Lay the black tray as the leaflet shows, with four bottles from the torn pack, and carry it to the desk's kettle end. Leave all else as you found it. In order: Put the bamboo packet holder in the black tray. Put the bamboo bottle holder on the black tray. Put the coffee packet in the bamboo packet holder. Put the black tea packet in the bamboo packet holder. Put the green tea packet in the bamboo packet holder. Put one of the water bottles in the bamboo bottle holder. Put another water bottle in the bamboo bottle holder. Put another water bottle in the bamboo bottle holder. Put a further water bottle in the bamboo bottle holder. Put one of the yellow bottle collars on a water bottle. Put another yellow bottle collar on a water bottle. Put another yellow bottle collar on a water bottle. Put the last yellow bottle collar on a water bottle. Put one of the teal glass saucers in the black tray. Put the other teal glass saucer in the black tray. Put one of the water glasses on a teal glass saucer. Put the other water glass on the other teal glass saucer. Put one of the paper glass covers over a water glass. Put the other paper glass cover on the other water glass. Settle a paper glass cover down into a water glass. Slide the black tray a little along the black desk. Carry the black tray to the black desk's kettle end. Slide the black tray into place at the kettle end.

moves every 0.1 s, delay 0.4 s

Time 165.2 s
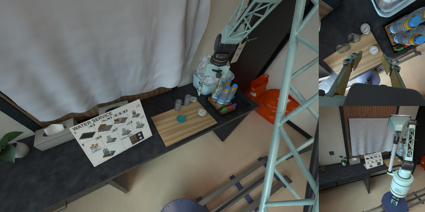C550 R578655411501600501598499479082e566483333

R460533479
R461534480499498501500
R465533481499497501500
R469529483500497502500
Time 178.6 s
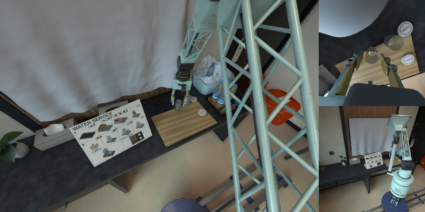C550 R537682418501600500599499487069e542502350

hold
hold
hold
hold
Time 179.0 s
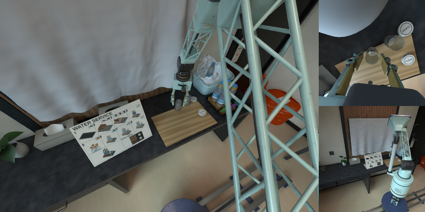C550 R537682418500600500599500488066e542501350

R500500500500500500496
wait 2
R500493500
R501485500
R502471500
R505460500
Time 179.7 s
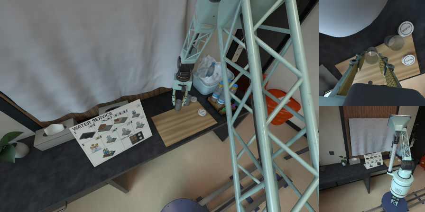C550 R537682418500600500599500488052e542501350

R512452501
R520450502
R529455503
R536460504
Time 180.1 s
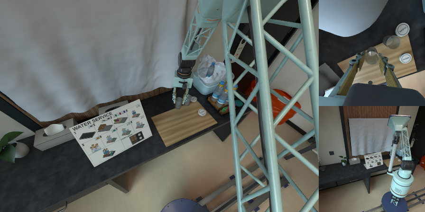C550 R538672418500600501599500488052e544494345

R543465505
R546467505
R546470505
R546470505
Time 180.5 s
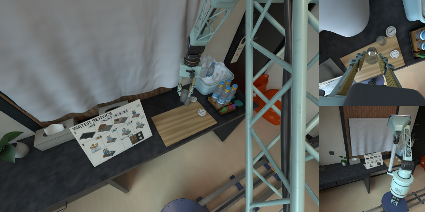C550 R549652419499600501599501488052e551484336

R547470505
R548470505
R548473507
R549476509
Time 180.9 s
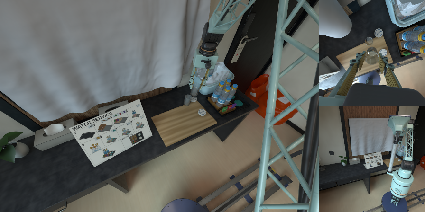C550 R568639421498600500599501488052e562480330

R550480511
R551483513
R552487516
R552491518
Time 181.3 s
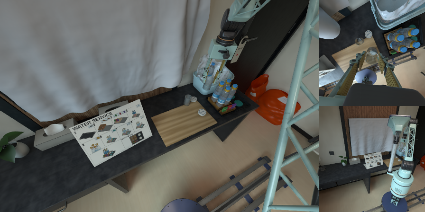C550 R589627424499600500599501488052e572478327

R552495519
R552498521501500498500
R551503523
R550507524
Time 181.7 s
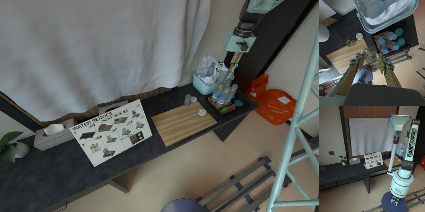C550 R610621431498600499599502488052e583483330

R548512525
R547516525
R545523524
R541529522
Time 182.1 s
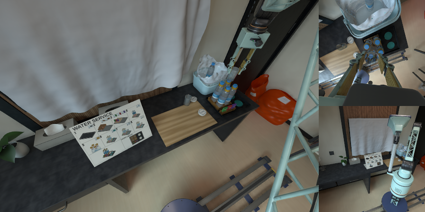C550 R632621440499600499599501488052e595495338

R536538520
R530544517
R522550513
R515554509
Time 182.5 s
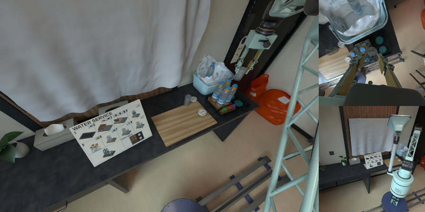C550 R651630450499600498599501488052e607512347

R508556505
R502556502
R499552501
R498547501
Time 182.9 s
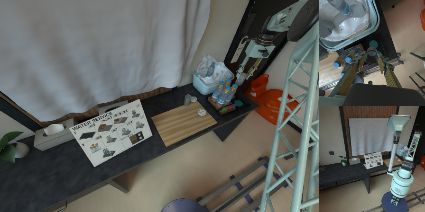C550 R662650455499600499599501488052e615530354

R498534501
R499521500
R499508499
R499504500
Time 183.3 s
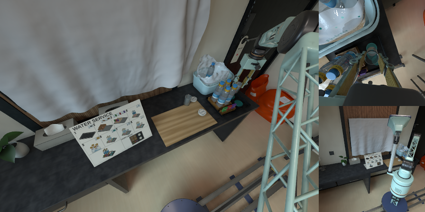C550 R663672456500600499599500488052e617541358

hold
hold
hold
R500502501
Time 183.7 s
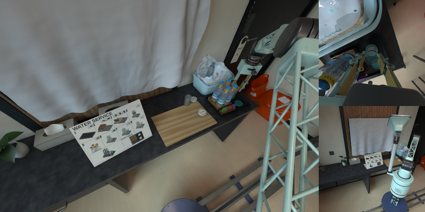C550 R662677456500600500599500488052e617543359

R499505501
R499509501
R499511500
R500510500
R500507500500500500514
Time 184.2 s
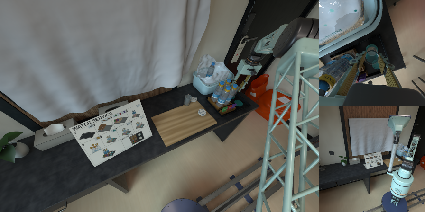C550 R662678456500600500599500488052e617544359

hold
hold
hold
hold
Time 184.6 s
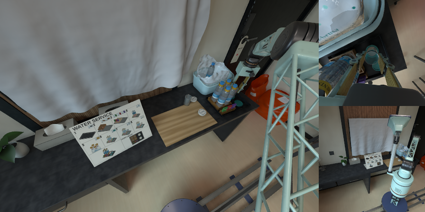C550 R662682456500600500599500488052e617546360

hold
hold
hold
R500494500
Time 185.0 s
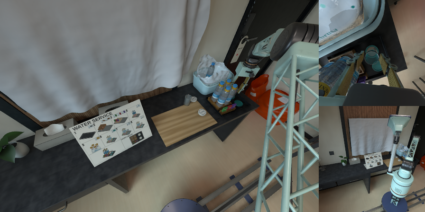C550 R662683456500600500599500488067e617546360

R500485500
R500470500
R500459500
R498450499
R496446499
R489445497
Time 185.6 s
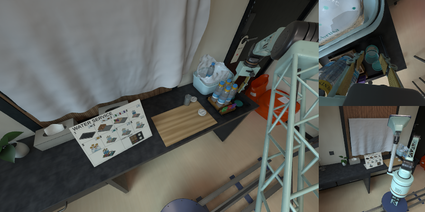C550 R662679456500600500599500488067e617542359

R482448496499500500503
R473453494
R465458492
R457466490499500501500
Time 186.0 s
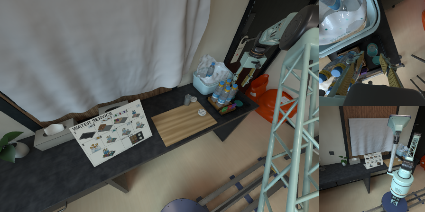C550 R661657456500600501599500488067e614529354

R452473489
R449481489
R446486489
R445493488
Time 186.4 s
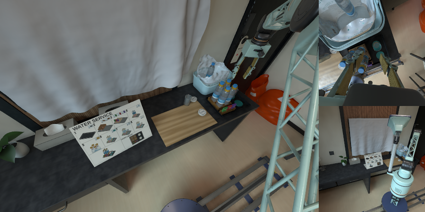C550 R648638453501600501599499488070e604513348

R445499487
R446506487
R446512488
R448518489
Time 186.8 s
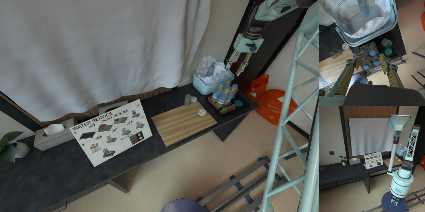C550 R627631448501600501599499488070e591499343

R450525489
R453529489
R456532489
R457534490
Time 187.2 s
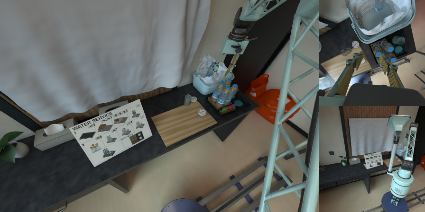C550 R604634443501600501599499488070e579493341

R457534490
R456534490
R457534490
R460533491
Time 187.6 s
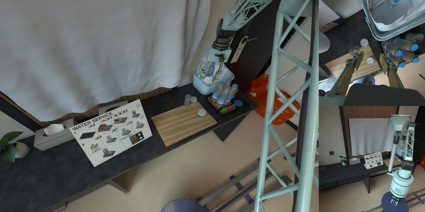C550 R585646438501600500599499488070e569494343

R466528492
R478522495
R490517497
R498509499
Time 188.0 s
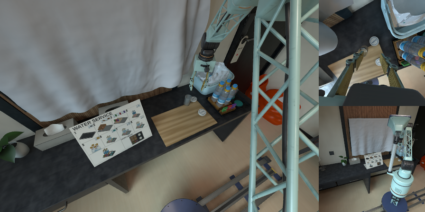C550 R567661434501600500599499487070e559498347

R500503500
hold
hold
hold
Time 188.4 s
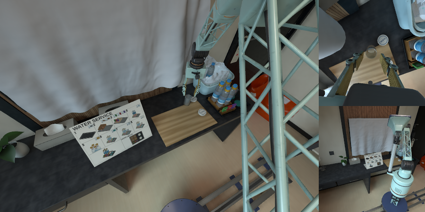C550 R558670432501600500599499488070e556501350

hold
R499506500
R499512500
R499521501
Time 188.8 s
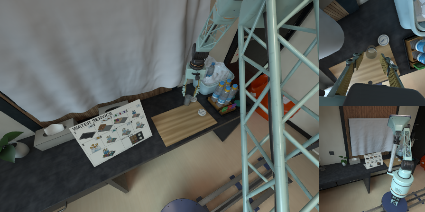C550 R559670432500600500599500488070e556501350

R499525501
R499524501
R499516501
R500507500
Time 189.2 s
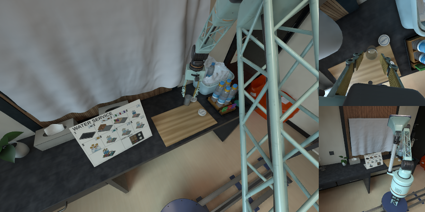C550 R558675432500600500599500488070e556504352

hold
hold
R500500500501500500480
hold
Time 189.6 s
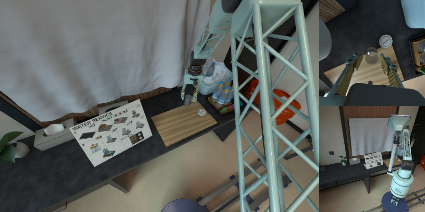C550 R558682432500600500599500488070e556508355

hold
hold
hold
hold
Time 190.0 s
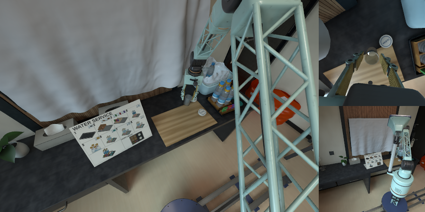C550 R558682432500600501599500488066e556508355

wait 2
R500493500
R500485500
R503470500
R507459500
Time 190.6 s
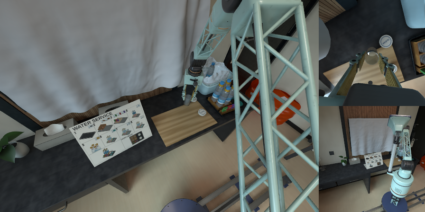C550 R558682432500600501599500488053e556508355

R516451500
R525452500499500500500
R535457501
R542461501
